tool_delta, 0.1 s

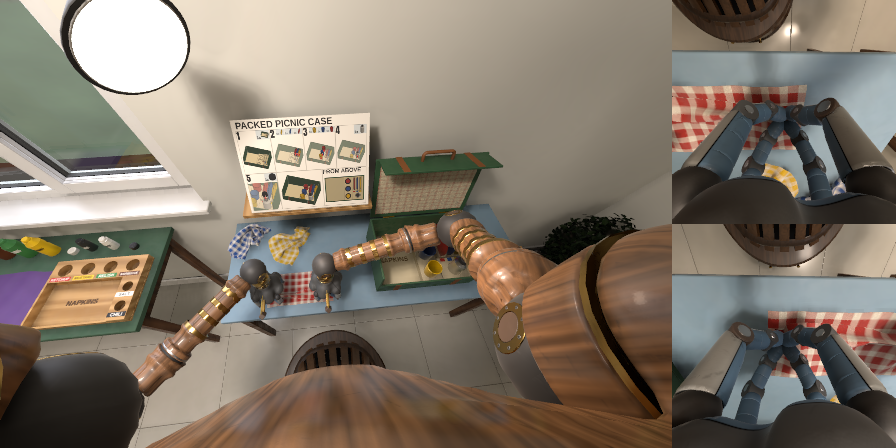R -38 975 280, 0 100 0, -78 0 62, 0, tips 0 -11 173, 9 -1 172, -1 8 171, -11 1 174. L -266 973 259, 0 100 0, -63 0 -78, 5, tips 0 13 175, 9 3 173, -1 -11 174, -11 -1 174. Base. Camera 1006, 0 84 54, 100 0 0

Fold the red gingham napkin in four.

R502500504500500500499t500518487i472501478m500473478r531499475 L501504506500500500495t500478484i470497476m501531475r532501474 B500500500
